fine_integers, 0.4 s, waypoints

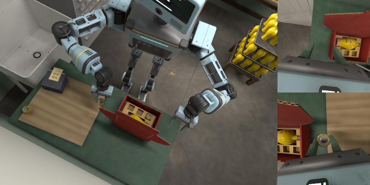R 533 -175 165, 38 5 -93, 11 -99 0, 39. L 550 272 253, 42 -10 -90, -23 -97 0, 62. Base. Camera 820 -19 1137, -40 4 -92, -30 94 17
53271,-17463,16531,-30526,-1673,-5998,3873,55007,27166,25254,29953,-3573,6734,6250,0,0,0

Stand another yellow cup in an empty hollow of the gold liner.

50248,-2956,17671,-30391,-2188,-5887,3284,55005,27184,25287,29944,-3573,6740,6250,2,1,0
